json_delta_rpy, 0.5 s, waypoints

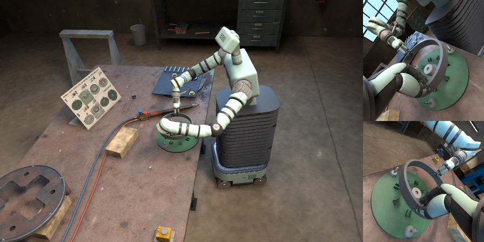R 498 125 127, 1 0 -100, 23 97 1, 0, tips 14 33 104, 18 46 106, 2 46 106. L 548 344 127, 1 0 -100, 23 97 0, 0, tips 13 -35 104, 18 -47 105, 4 -48 105. Base. Camera 501 1584 1361, -1 -74 -67, -99 8 -7

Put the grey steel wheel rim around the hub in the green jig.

{"right": {"position": {"x": -11.0, "y": -4.3, "z": -20.9}, "rotation": {"roll": -0.4, "pitch": 0.6, "yaw": -1.3}, "thumb": {"thumb_x": 4.1, "thumb_y": 30.2, "thumb_z": -17.8}, "index": {"index_x": -2.6, "index_y": -21.9, "index_z": -11.6}, "middle": {"middle_x": 1.3, "middle_y": -10.1, "middle_z": -6.1}}, "left": {"position": {"x": -4.9, "y": -5.9, "z": -21.2}, "rotation": {"roll": -0.7, "pitch": 0.4, "yaw": -1.4}, "thumb": {"thumb_x": 3.6, "thumb_y": -28.1, "thumb_z": -16.5}, "index": {"index_x": -2.1, "index_y": 21.8, "index_z": -11.8}, "middle": {"middle_x": 0.3, "middle_y": 9.7, "middle_z": -5.6}}}
